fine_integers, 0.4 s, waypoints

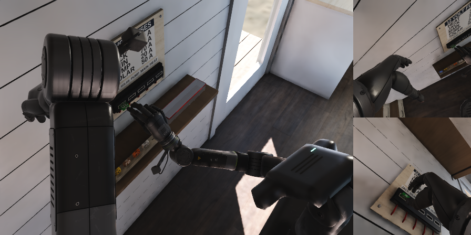R 614 -117 178, 100 -1 9, -9 13 99, 22, tips 15 28 125, 24 65 126, 6 65 125, -10 40 63, -21 40 57. L 453 151 505, 0 0 -100, -100 0 0, 96, tips 15 12 123, 21 -106 124, 4 -106 125, -13 -107 122, -28 -104 102. Base. Camera 127 289 906, 38 -51 -77, -79 -61 1
61427,-11681,17848,10604,11869,11454,2207,1500,2815,12454,2396,6531,12558,628,6514,12517,-976,4012,6350,-2149,3964,5744,45290,15083,50484,22204,-22201,-20,9600,1507,1201,12308,2109,-10564,12424,399,-10618,12530,-1253,-10691,12154,-2813,-10436,10223,0,0,0

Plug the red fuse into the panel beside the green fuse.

60632,-11666,17853,10591,11830,11475,2060,1502,2920,12451,2374,6459,12534,632,6566,12513,-976,4020,6534,-2156,3979,5899,45335,15086,50470,22205,-22200,-20,9600,1507,1201,12308,2109,-10564,12424,399,-10618,12530,-1253,-10691,12153,-2813,-10436,10223,9,0,0
